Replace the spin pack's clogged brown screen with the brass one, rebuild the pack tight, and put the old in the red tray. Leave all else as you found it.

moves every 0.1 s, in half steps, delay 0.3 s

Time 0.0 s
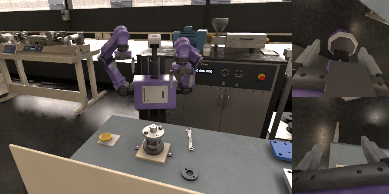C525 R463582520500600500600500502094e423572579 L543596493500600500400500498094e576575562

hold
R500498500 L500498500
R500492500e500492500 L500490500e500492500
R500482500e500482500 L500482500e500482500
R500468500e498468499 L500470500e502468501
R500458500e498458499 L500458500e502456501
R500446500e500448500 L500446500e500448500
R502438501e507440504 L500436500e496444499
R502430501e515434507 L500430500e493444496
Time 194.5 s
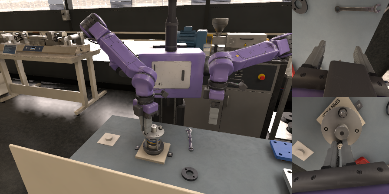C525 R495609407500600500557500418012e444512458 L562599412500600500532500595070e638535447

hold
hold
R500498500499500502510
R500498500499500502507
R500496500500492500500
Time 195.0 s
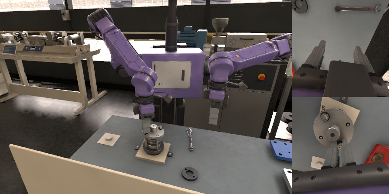C525 R495609406500600500520500402012e449508460 L562599411500600500532500595070e638535447

R500486500500450500500e467514495
R500472500500400500500e441528491
R500470500500362500500e427542487
R497474500500346500500e428550482
R497486500500342500500e433556476
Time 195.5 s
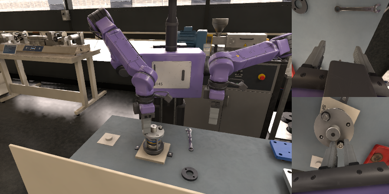C525 R495608407500600500525500403019e449508460 L563599412500600500532500595070e638535447

R500494500500342500500e440558474
R500498500500340500500
R500500500500340500500e454562473
R500500500500340500500
R500500500500340500500e463562476
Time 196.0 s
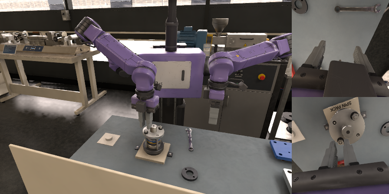C525 R495604407500600500595500468019e435517457 L562599412500600500532500595070e638535447

R500500500500342500500
R500500500500342500500e472560481
R500500500500342500500
R500500500500340500500e478558483
R500500500500340500500
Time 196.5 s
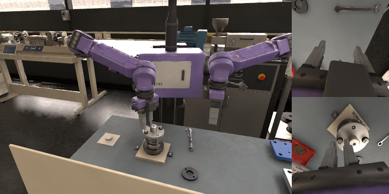C525 R495604407500600500573500569019e427529452 L562599412500600500532500595070e638535447

R500500500500340500500e483552486
R498502499500340500500
R500500500500340500500e488554487
R500500500500340500500
R500500500498342499500
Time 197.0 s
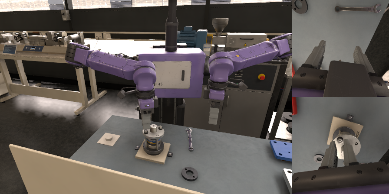C525 R495604407500600500474500597019e423540449 L562599411500600500532500595070e638535447

R500500500498342499500e494552489
R500500500500340500500
R500500500500340500500e496556489
R500500500500340500500
R500500500500340500500
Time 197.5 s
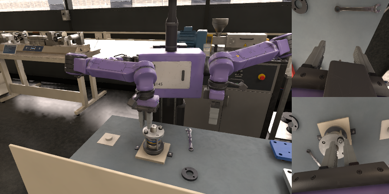C525 R495604406500600500403500522019e421549447 L562599411500600500532500595070e638535447

R500502500500340500500e504554490
R500504500500340500500
R502510501500344500500
R500524500500366500500e503560497
R500532500500396500500e505556497
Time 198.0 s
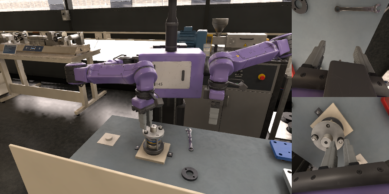C525 R495604406500600500435500424019e421559445 L562599411500600500532500595070e638535447

R500530500500436500500e503546500
R499518502500466500500
hold
hold
hold
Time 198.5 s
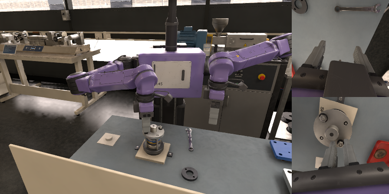C525 R495608406500600500515500401019e422570444 L562599412500600500532500595070e638535447

hold
R500500500500502500481
hold
hold
hold
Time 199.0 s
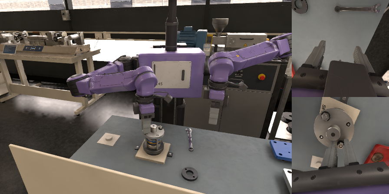C525 R495609407500600500520500402019e422572444 L562599412500600500532500595070e638535447

R502500501500526500500
R502500501500574500500
R502500501500620500500e492462503
R502500501500650500500
R502500501500662500500e492454506
R500500503500666500500
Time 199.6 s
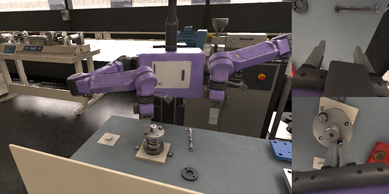C525 R495609406500600500501500400012e421568444 L562599411500600500532500595070e638535447

R500500503500666500500e498452506
R500500503500666500500
R500500503501666498500e502452507
R500500503501666498500
R503500503500666500500e505452507
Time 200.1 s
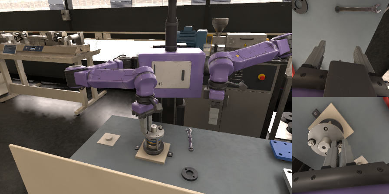C525 R495609406500600500412500453012e420559445 L562599411500600500532500595070e638535447

R503500503500666500500
R503500503502668501500e508452507
R503500503501668498500
R503500503501666498500e511452509
R503500503501666498500
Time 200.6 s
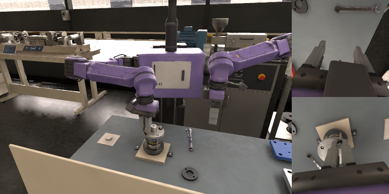C525 R494609406500600499419500558012e421549447 L562599411500600500532500595070e638535447

R503500503500666500500e515450510
R503500503500666500500
R503500503500666500500e521448513
R503500503501666498500
R502500501501668498500e527444515
